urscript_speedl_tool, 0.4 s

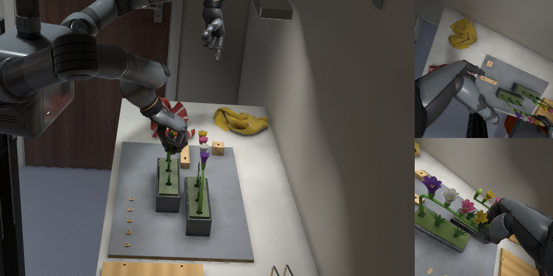R -22 867 1506, 1 100 1, 100 -1 6, 0, tips 17 38 123, 24 53 124, 6 55 124, -14 42 57. L 75 704 1915, -26 52 -81, -34 -84 -43, 70, tips 17 12 122, 29 -105 124, 6 -44 75, -13 -41 66. Base. Camera 1092, 5 48 88, 100 -9 0

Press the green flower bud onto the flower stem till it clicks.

speedl(in_tool([-0.001, -0.001, -0.003, 0.00, 0.00, 0.00]), a=5) # right
rq_move(245) # right
set_thumb([-0.003, -0.041, 0.010]) # right
set_index([0.005, 0.036, 0.006]) # right
set_middle([0.000, 0.032, 0.007]) # right
set_ring([0.000, -0.002, 0.012]) # right
speedl(in_tool([0.000, 0.000, 0.000, 0.00, 0.00, 0.00]), a=5) # left
rq_move(67) # left
set_thumb([0.000, 0.000, 0.000]) # left
set_index([0.000, 0.000, 0.000]) # left
set_middle([0.000, 0.000, 0.000]) # left
set_ring([0.000, 0.000, 0.000]) # left
set_base([0.000, 0.000, 0.000])
